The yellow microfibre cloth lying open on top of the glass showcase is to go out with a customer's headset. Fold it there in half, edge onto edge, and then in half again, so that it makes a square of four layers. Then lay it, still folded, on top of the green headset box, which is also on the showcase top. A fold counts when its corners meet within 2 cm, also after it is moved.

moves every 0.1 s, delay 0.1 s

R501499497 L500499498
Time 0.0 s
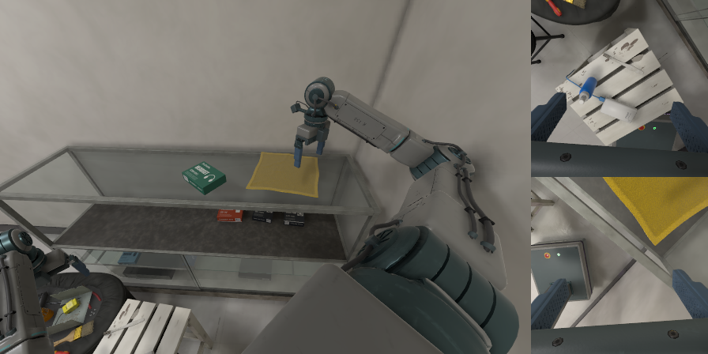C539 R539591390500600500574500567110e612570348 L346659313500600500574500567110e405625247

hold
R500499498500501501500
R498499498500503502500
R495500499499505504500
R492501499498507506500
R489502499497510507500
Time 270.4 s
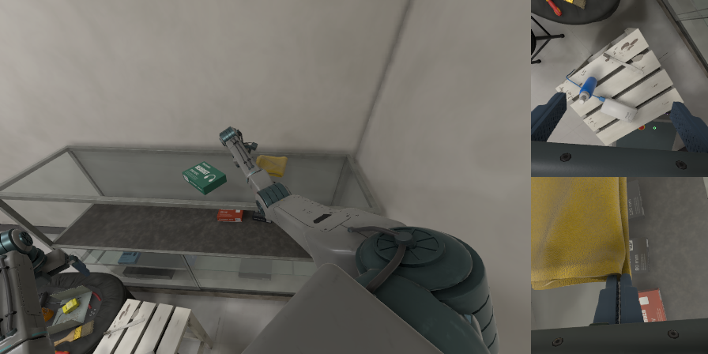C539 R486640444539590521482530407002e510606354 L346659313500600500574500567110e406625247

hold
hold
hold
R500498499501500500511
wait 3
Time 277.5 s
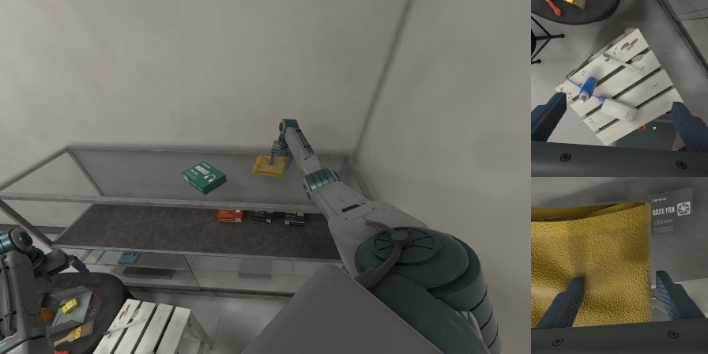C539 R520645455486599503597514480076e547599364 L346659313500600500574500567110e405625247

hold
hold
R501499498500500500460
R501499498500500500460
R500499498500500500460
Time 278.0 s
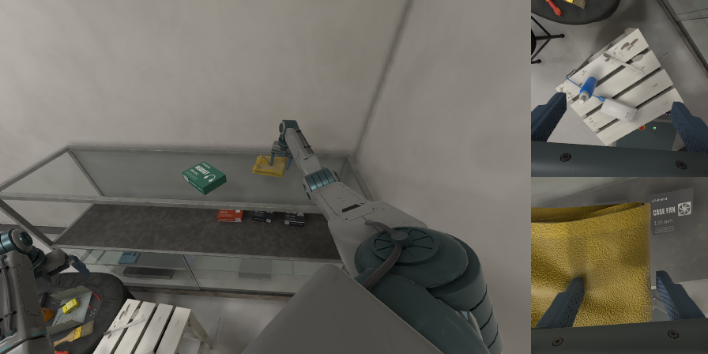C539 R520645455486599503597515480076e547599364 L346659313500600500574500567110e405625247

R500499498500500500460
R500499498500500500490
R500501498500500500490
R500502498500500500490
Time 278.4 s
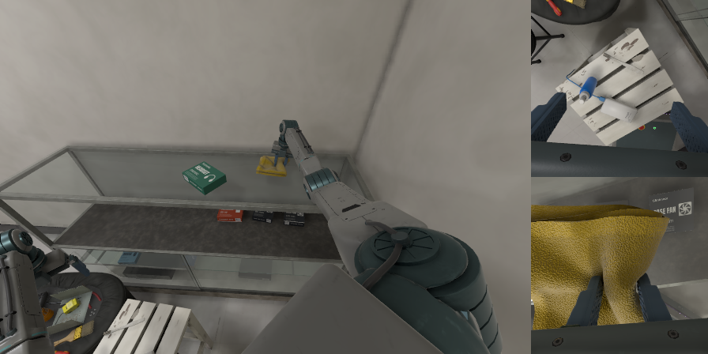C539 R520645455485599503597515480036e547599365 L346659313500600500574500567110e405625247

R500502498500500499490
R500501498500500499490
R500502498500500499490
R500502498499500500490
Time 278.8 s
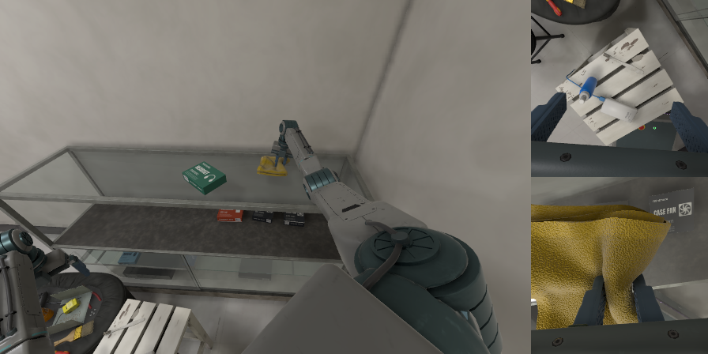C539 R520645455486599504597515480033e547599365 L346659313500600500574500567110e405625248

R500502498499500500490
R500502498500500500490
R500502498500500499490
R500503498500500499490
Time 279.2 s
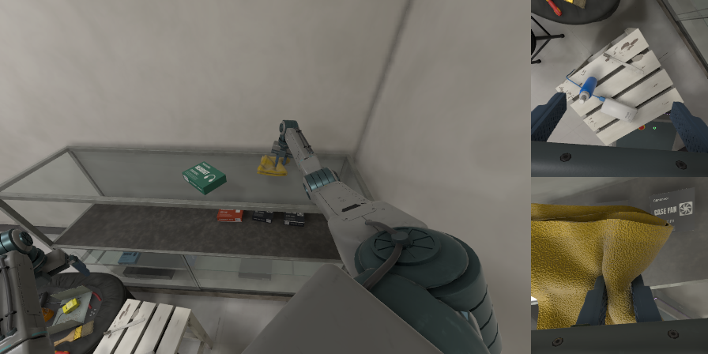C539 R520645455485599504597515480024e547599365 L346659313500600500574500567110e405625248

R500503498499500499490
R500503498499500499490
hold
R501503498500500499491
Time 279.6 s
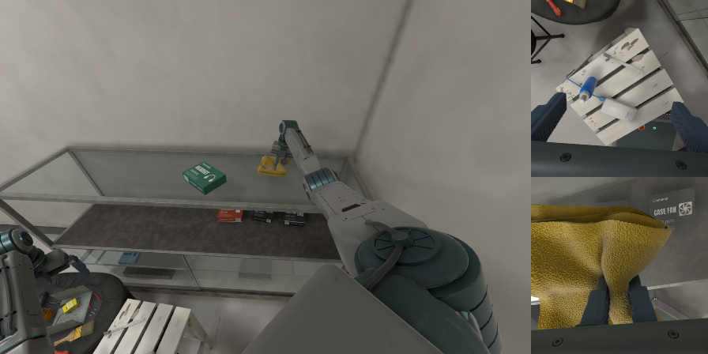C539 R520645456485599503597515480019e547599365 L346659313500600500574500567110e405625248

R501503498500500500491
R501503498500500500491
hold
hold
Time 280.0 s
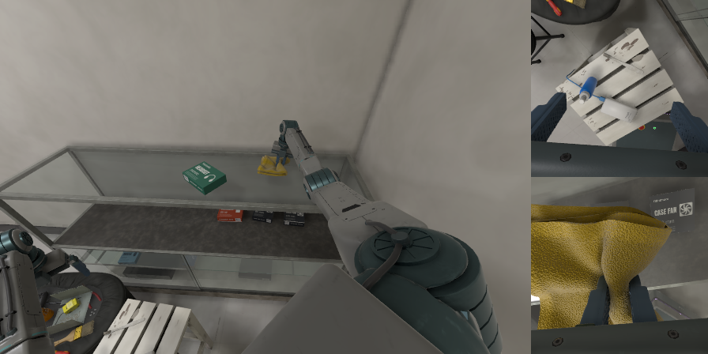C539 R520644456485599504597516480016e547599365 L346659313500600500574500567110e405625248

R501503498499500499492
R501503498499500499492
R501503498499500499492
hold
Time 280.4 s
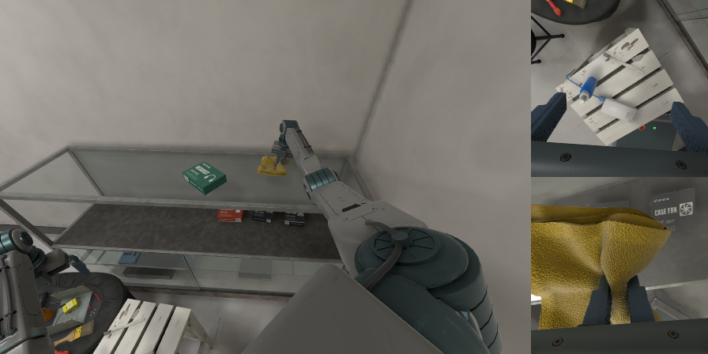C539 R520644456485599503597516480015e547599365 L346659313500600500574500567110e405625248

hold
R504491497500502499500
R507483494500505499500
R509480490500512499500
R507483484500517499500
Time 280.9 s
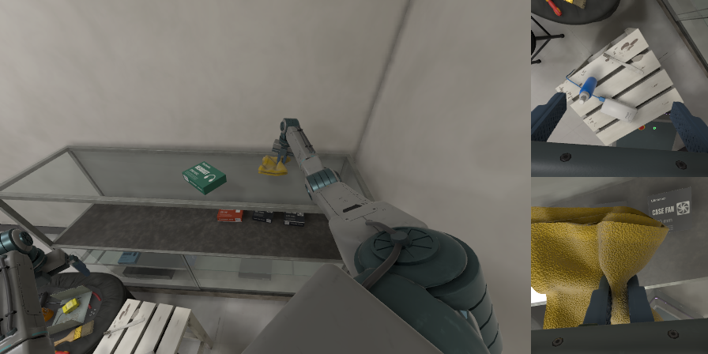C539 R522641454486599504596515475015e550600364 L346659313500600500574500567110e405625247

R504486480500521500500
R501489478500523500500
R497493479500523500500
R493496479500523500500
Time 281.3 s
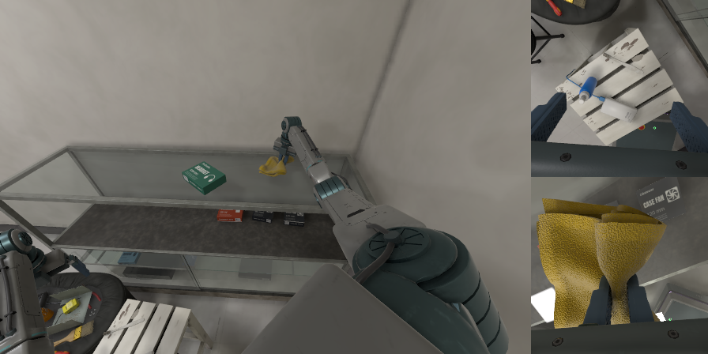C539 R522637448487599508587515453015e557606360 L346659313500600500574500567110e405625247

R490497480501523501500
R489497481501524501500
R488497481501524501500
R487497482501524501500
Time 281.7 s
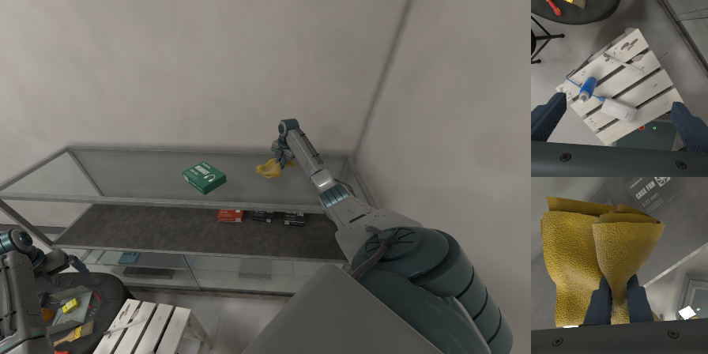C539 R519637443489599512574516434015e560610357 L346659313500600500574500567110e405625247

R483498484501524500500
R480498487501524501500
R477498489501524501500
R476498490501524501500
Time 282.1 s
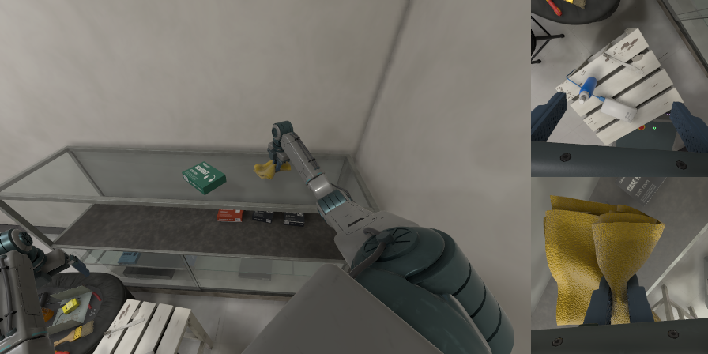C539 R513637438492599515553517417015e559614355 L346659313500600500574500567110e405625247

R476498490501524501500
R476497491501524501500
R473497494501524501500
R469497498501524501500
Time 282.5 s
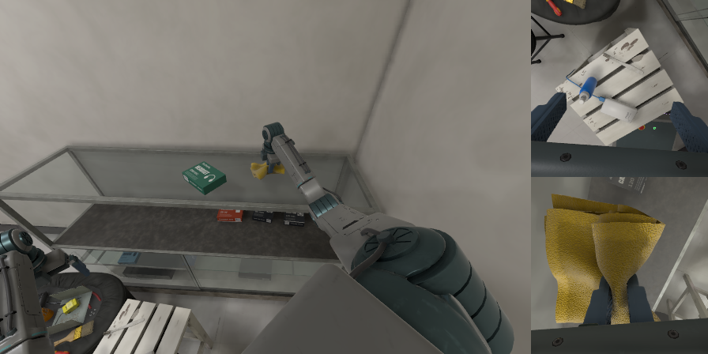C539 R506637435496598518529519406015e552617353 L346659313500600500574500567110e405625247

R466497502502524502500
R465496503502524502500
R465496504502523502500
R465496504502523502500
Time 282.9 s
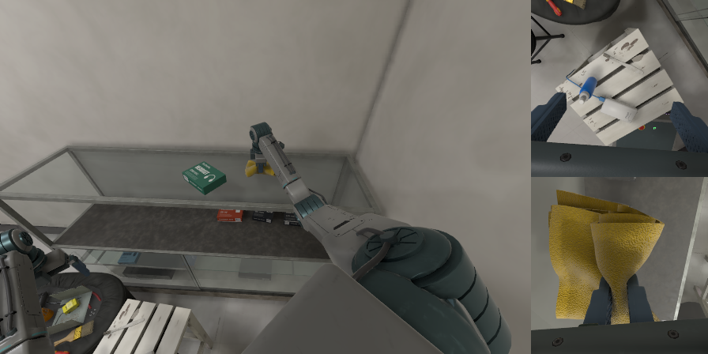C539 R495637436499598520503520402015e540618353 L346659313500600500574500567110e405625247

R462494507503523503500
R460493510503523504500
R457491513504523504500
R457491515504523504500
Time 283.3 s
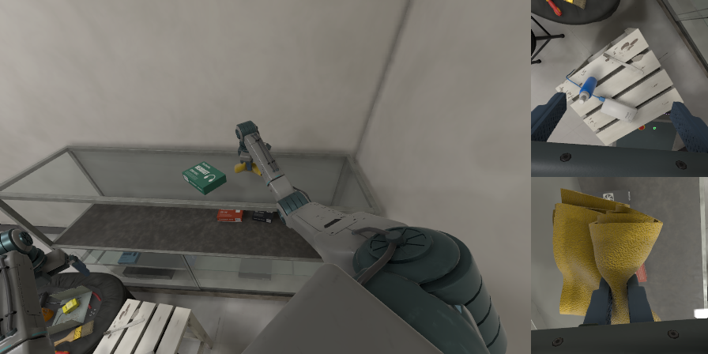C539 R482635439501597522477522405014e526615354 L346659313500600500574500567110e405625247

R455490516504523504500
R454489516505522505500
R451487516505520506500
R451485516506518507500
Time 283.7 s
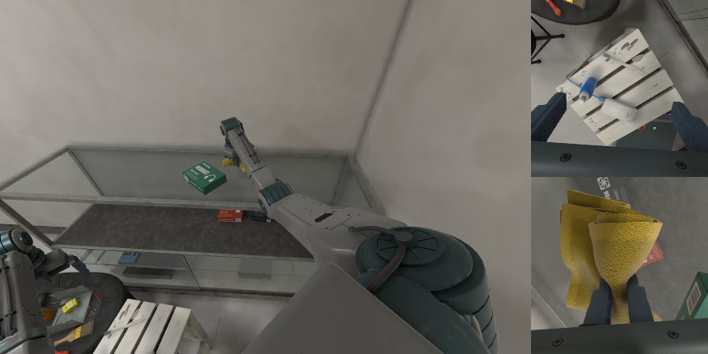C539 R465632446503596527451524416014e508602355 L346659313500600500574500567110e406625247

R457486514505515506500
R466488510505512505500
R480492505
R492495501502504502500
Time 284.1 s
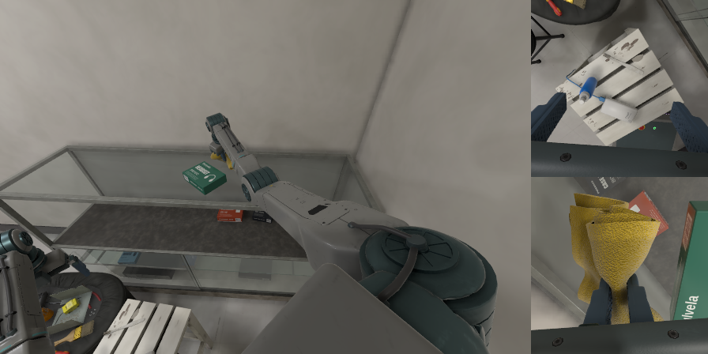C539 R453629450501595531439525425014e500592356 L346659313500600500574500567110e406625247

R499497499
hold
hold
hold
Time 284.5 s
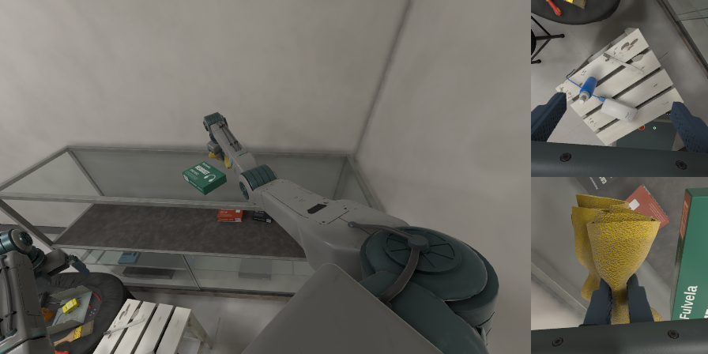C539 R451629451501595531437525426014e498590356 L346659313500600500574500567110e405625247

hold
hold
hold
R495494494500501501500
R488490488499501501500
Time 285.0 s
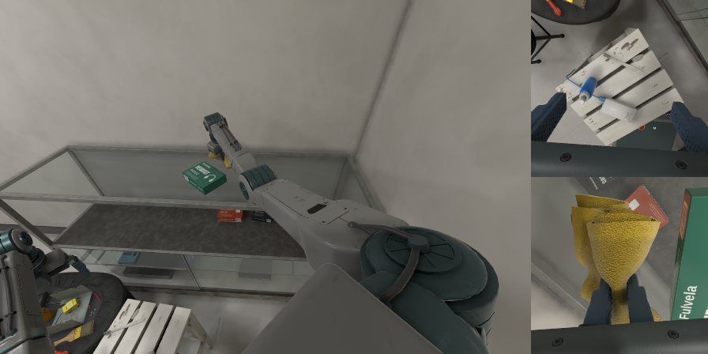C539 R451629451501595531437525426014e498590356 L346659313500600500574500567110e406625247

R480487480498501501500
R475486474497501500500
R472489469496501499500
R471494466495501499500
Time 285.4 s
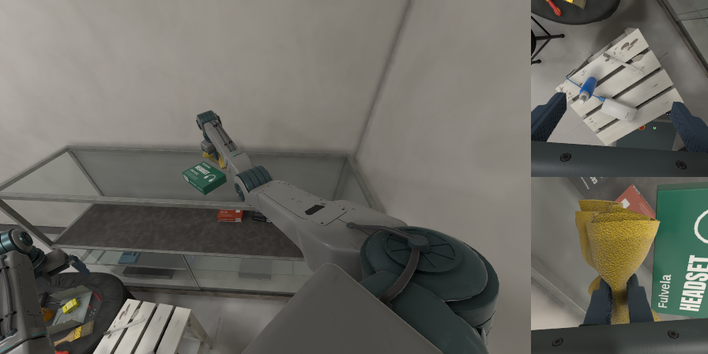C539 R445625445500596529437523425014e495590354 L346659313500600500574500567110e406625247

R472500465495501499500
R473504465495501499500
R473507465495501498500
R474508466494501498500
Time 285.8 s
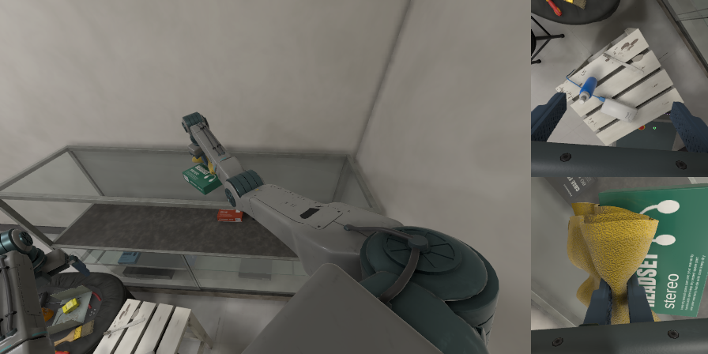C539 R435626434502597524438520424014e489591350 L346659313500600500574500567110e406625247

R477507470
R483505477496500499500
R491502485
R497500492
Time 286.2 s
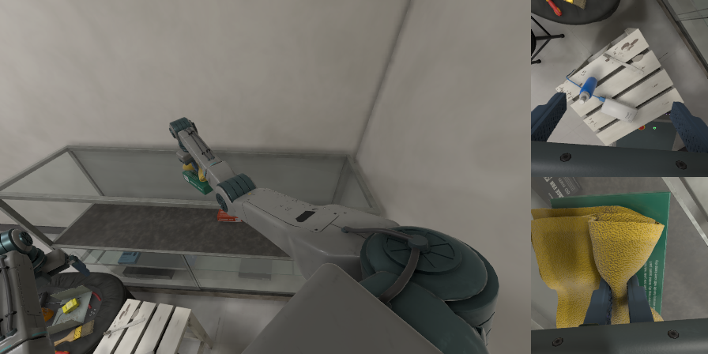C539 R427629425505598519438518423014e483591346 L346659313500600500574500567110e406625247

hold
hold
hold
hold
hold
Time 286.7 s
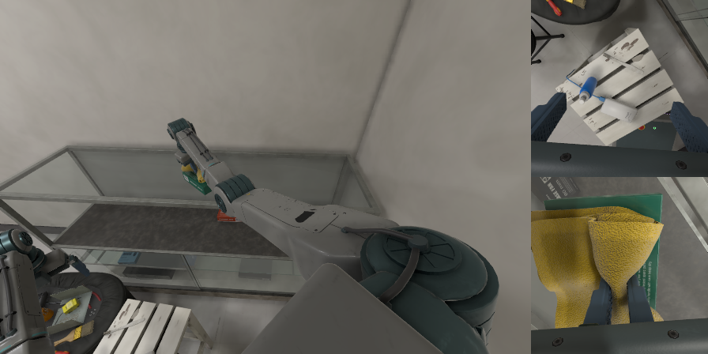C539 R427629424505598519438517423014e483591345 L346659313500600500574500567110e406625247

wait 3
R501500494
R501500490
R501501490
R501499493
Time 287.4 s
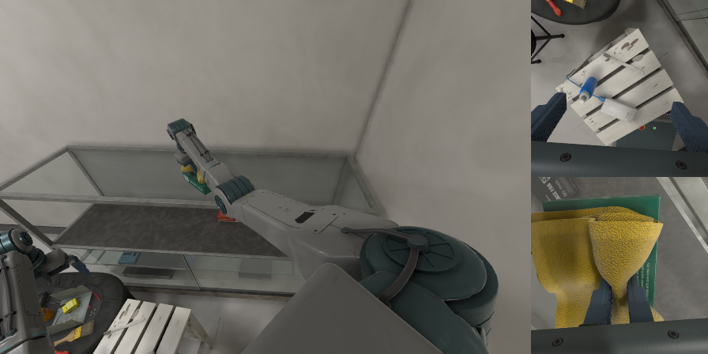C539 R427629422504598519438517423014e483594344 L346659313500600500574500567110e406625247

hold
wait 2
R501498499500500500532
hold
R501498498
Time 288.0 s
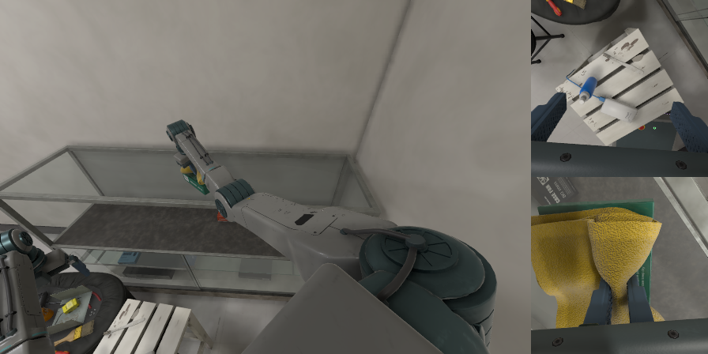C539 R427629421505598519438518423014e483594344 L346659313500600500574500567110e406625247

hold
hold
hold
hold
R501492498
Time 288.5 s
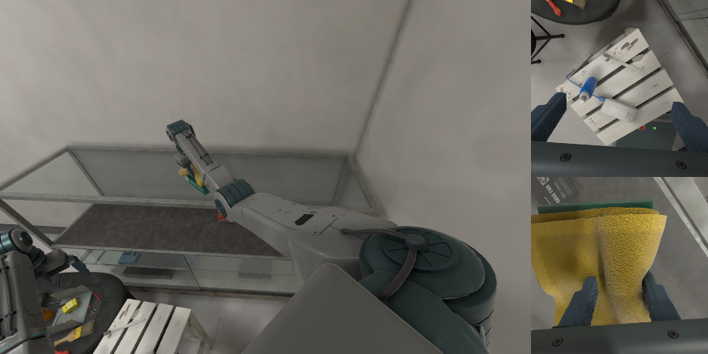C539 R427629421505598519438517423046e483594344 L346659313500600500574500567110e406625247

R501483497
R500470496
R501460494
R504455491
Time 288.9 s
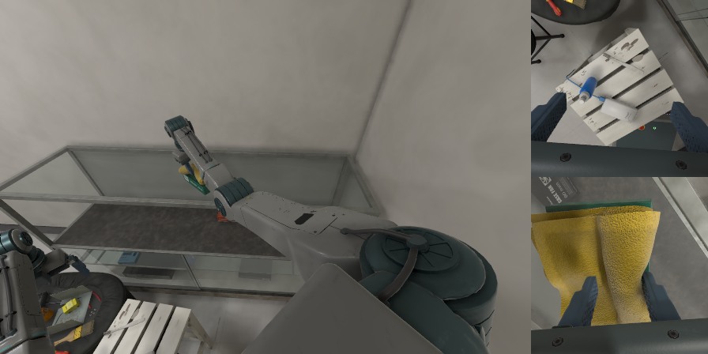C539 R427622421505598519438517423046e482592344 L346659313500600500574500567110e406625247

R509455486501500501500
R513460482504500502500
R516465479508500503500
R515472481510500504500
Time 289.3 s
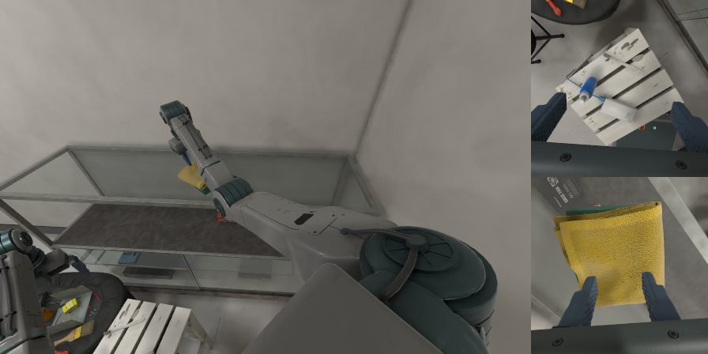C539 R429610417503598521438518424046e482593344 L346659313500600500574500567110e406625247

R512480485510500504500
R507488490507500503500
R504494495
hold
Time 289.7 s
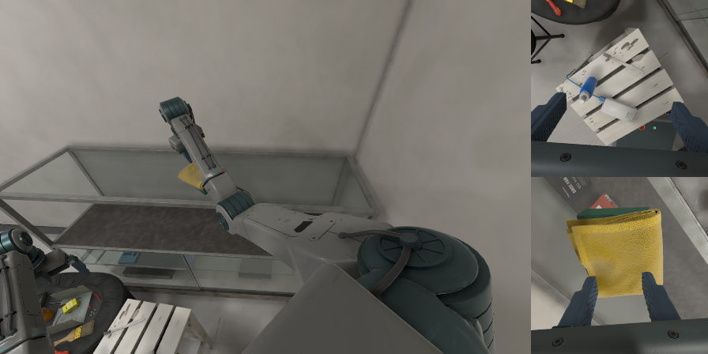C539 R433603412499595532437524426046e483603340 L346659313500600500574500567110e406625247

hold
hold
hold
R510501502500499503500
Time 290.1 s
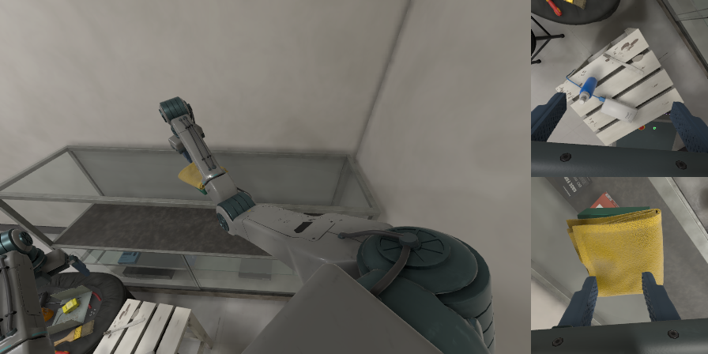C539 R433603412499595532437524426046e484603339 L346659313500600500574500567110e406625247

R520505506500498506500
R534510511498497509500
R542512514496497510500
R546517517494496510500
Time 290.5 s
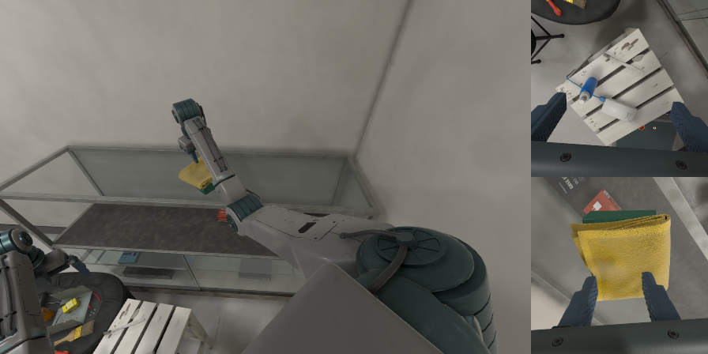C539 R441606415490595530438517424046e494608343 L346659313500600500574500567110e406625247

R544521518494496510500
R539527520494496509500
R534531520495497508500
R527529518496497507500
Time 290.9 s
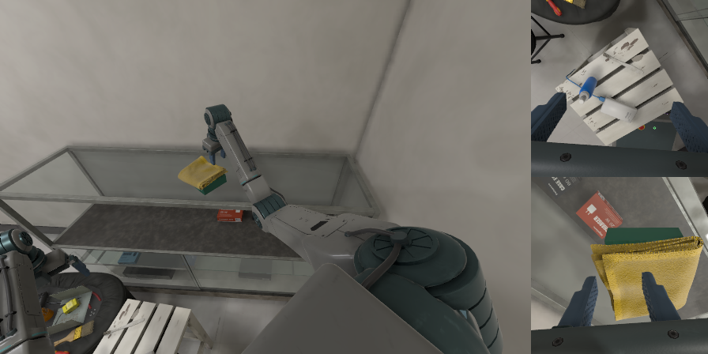C539 R454615422479595523440505420046e511613349 L346659313500600500574500567110e405625247

R520523514497498505500
R512513508
hold
R502500500500500501500
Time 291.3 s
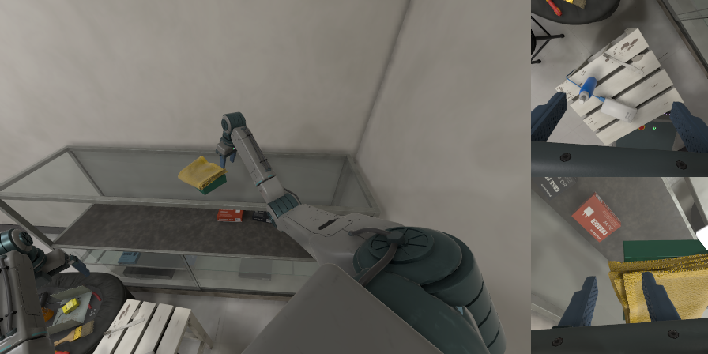C539 R459621426474595519441500419046e518615351 L346659313500600500574500567110e405625247

hold
hold
hold
R499500499497500503474
R498501500494500506500
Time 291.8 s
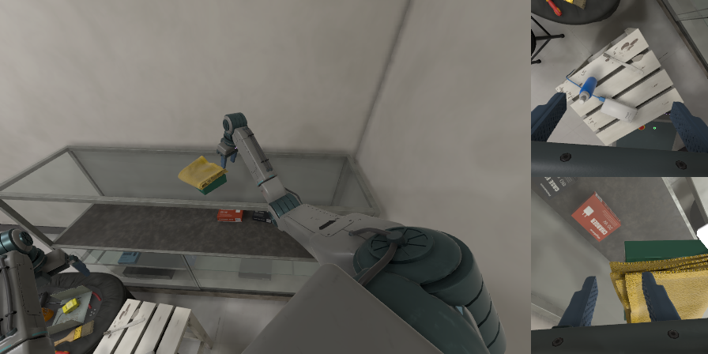C539 R460621426473594519441500419046e519615351 L346659313500600500574500567110e406625247

R497502502490500509500
R496502503487499512500
R496503504485499513500
R495503503485499514500
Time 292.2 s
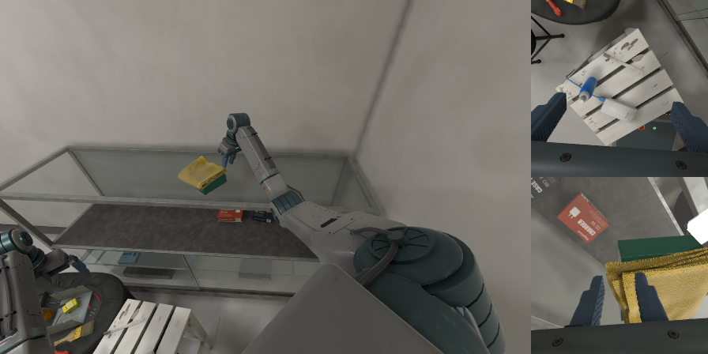C539 R459623427464593508442484420020e522612355 L346659313500600500574500567110e405625247

R495503503485500514500
R495503503485500515500
R495503503485500515500
R495505503485500514500
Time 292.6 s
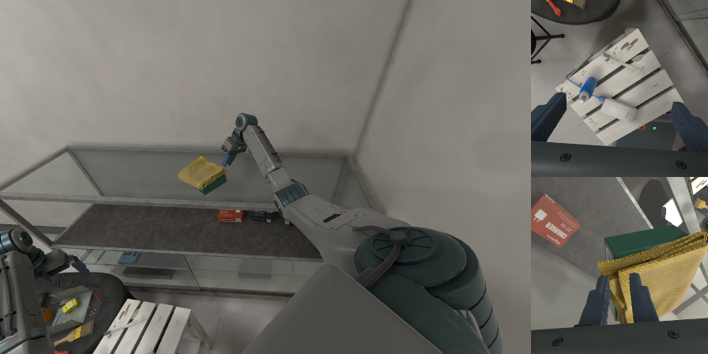C539 R457624429449585491447461424020e525607358 L346659313500600500574500567110e405625247

R493510500485500513500
R490514497486500511500
R490514494490500507500
R490509492
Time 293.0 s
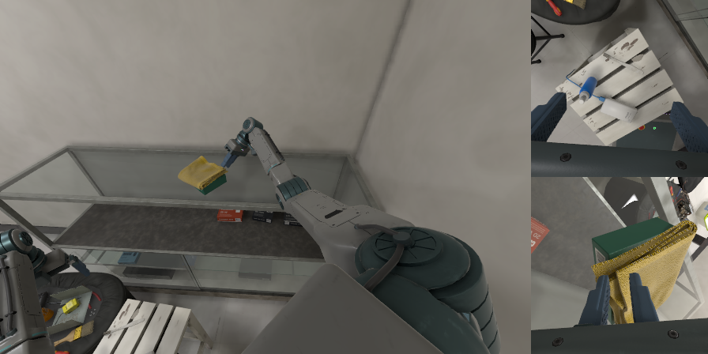C539 R454629429437574477455441433020e524604360 L346659313500600500574500567110e405625247

R491503490
R492500489
R495498491
hold
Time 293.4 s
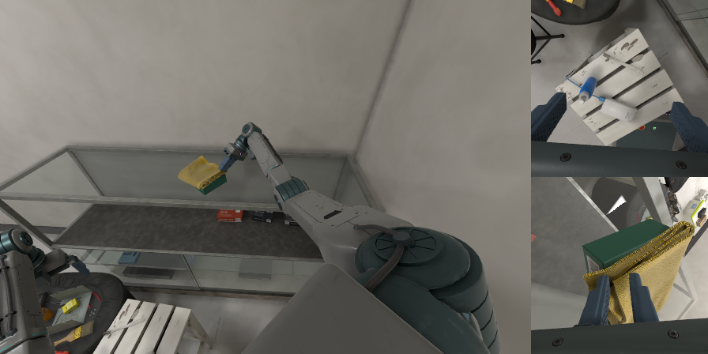C539 R452630427436573475456439435020e524605359 L346659313500600500574500567110e406625247

hold
R500499498
hold
hold
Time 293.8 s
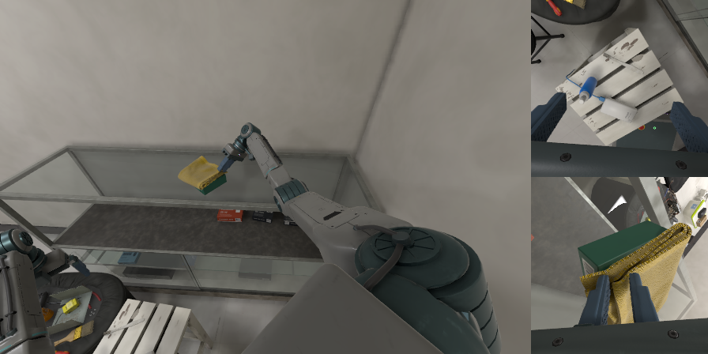C539 R451630426436573475456439435020e524606358 L346659313500600500574500567110e405625247

R500498498
hold
R499498499
hold
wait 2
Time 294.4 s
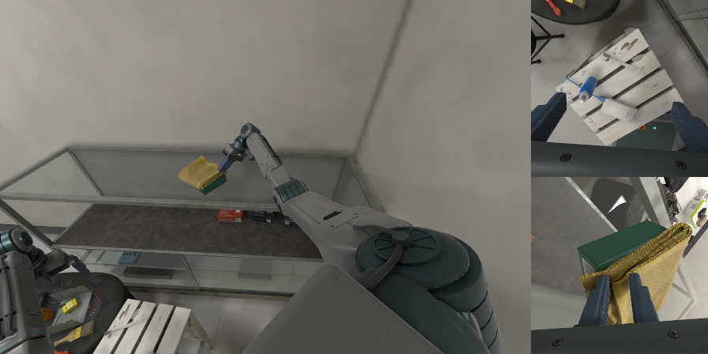C539 R450630427436573475456439435020e523606358 L346659313500600500574500567110e405625247

hold
R503497500500499501500
R507497503
R510496506
R512496508
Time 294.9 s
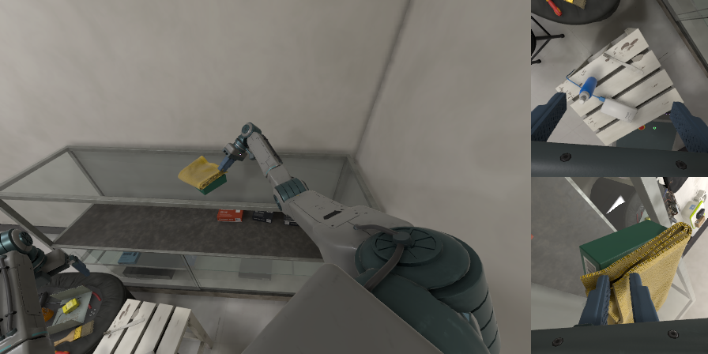C539 R452630428436572475457438434020e524605359 L346659313500600500574500567110e405625247

R509496506
hold
hold
hold
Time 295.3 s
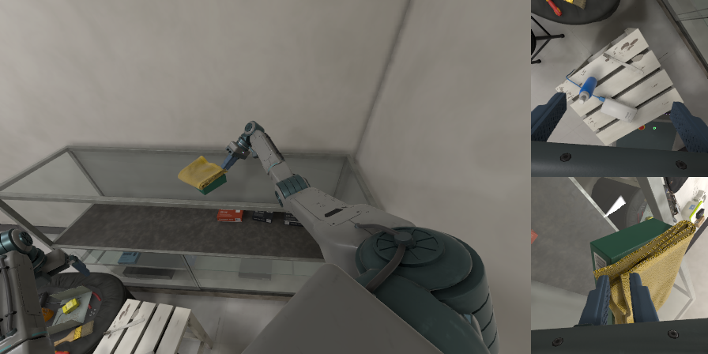C539 R454630430436572475457438434020e524603360 L346659313500600500574500567110e405625247

R500501496
R499503494500501499500
R497503491
R495501490
R493499489
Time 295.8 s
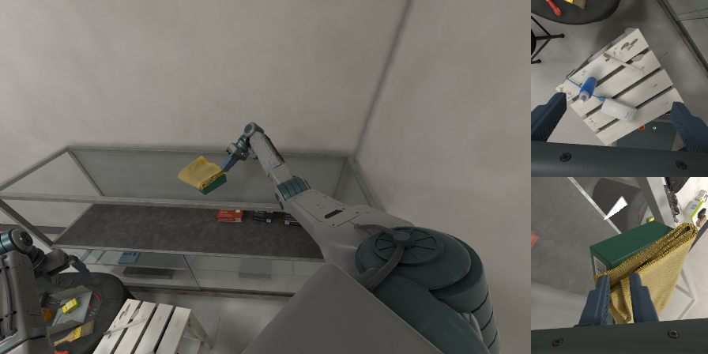C539 R454631428436573475456439435020e525605360 L346659313500600500574500567110e405625247

R494499490
R495499492
hold
hold
